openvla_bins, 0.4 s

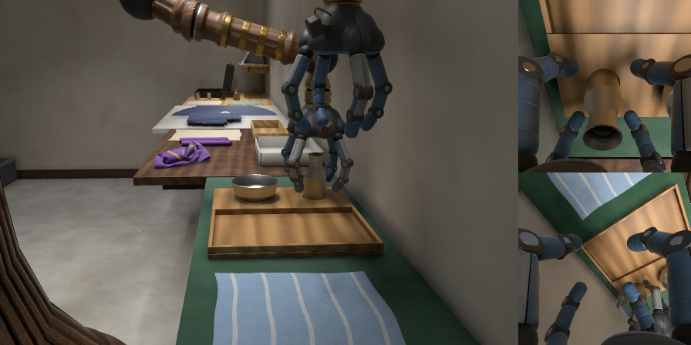R 127 -85 727, -1 96 26, -26 -26 93, 88, tips 0 -54 179, 54 0 179, 0 54 179, -54 0 179. L 132 17 1048, 0 96 27, -66 20 -72, 98, tips 0 59 179, 59 0 179, 0 -59 179, -58 0 179. Base. Camera 1159, 1 -96 -26

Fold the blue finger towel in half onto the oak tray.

128 128 128 128 128 128 116 128 128 128 128 128 128 128 128 128 128 128 128 128 124 127 128 128 128 133 128 128 128 128 128 128 128 128 128 128 128 128 128 128 128
